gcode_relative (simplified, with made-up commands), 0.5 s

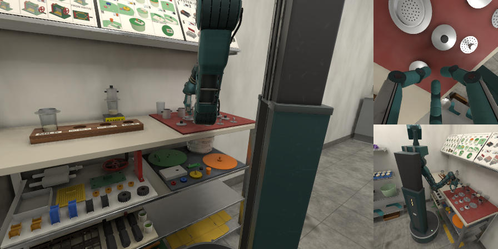R 212 -383 84, 1 0 -100, -79 62 0, 20, tips 0 -19 152, 16 9 152, -16 9 153. Base. Camera 34 527 266, 21 -94 -26, -97 -22 3

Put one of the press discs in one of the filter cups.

G91 G1 X-73.7 Y-30.9 Z-10.6 A-0.3 B0.3 C-6.5 S20.8
